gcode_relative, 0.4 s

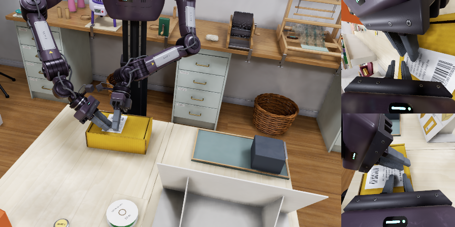R 605 -85 90, 17 74 -65, 98 -19 3, 24. L 628 -50 101, 73 -12 -67, -66 12 -74, 16. Base. Camera 1527 47 804, -81 10 -57, 7 99 8

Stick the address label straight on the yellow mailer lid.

T1 G91 G1 X-0.3 Y0.1 Z0.2
T2 G91 G1 X-18.5 Y3.8 Z-8.7 A-0.1 B0.1 C0.1 S16.6
